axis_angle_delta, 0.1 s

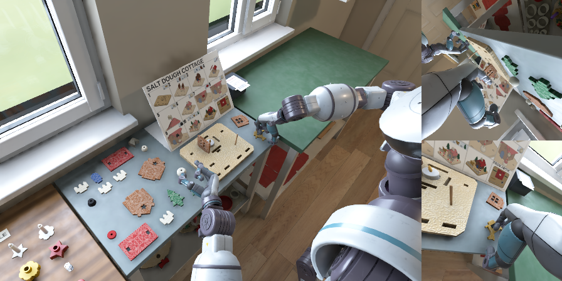R 576 -272 14, -17 6 -98, 93 -31 -18, 30, tips 24 23 135, 24 93 136, 8 55 93. L 646 146 104, 100 7 2, -7 96 27, 41, tips 25 -27 136, 30 -122 155, 9 -55 79. Base. Camera 226 533 926, 42 -50 -75, -72 -69 6

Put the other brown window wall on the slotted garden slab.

right position: -0.1 0.0 -0.1; rotation: 0.03 1.00 -0.01 0.7; gripper: 3.2; thumb: 0.0 0.0 0.0; index: -0.1 0.3 0.2; middle: 0.0 0.0 0.0
left position: 0.0 0.0 0.0; gripper: 4.1; thumb: 0.0 0.0 0.0; index: 0.0 0.0 0.0; middle: 0.0 0.0 0.0
base: 0.0 0.0 0.0
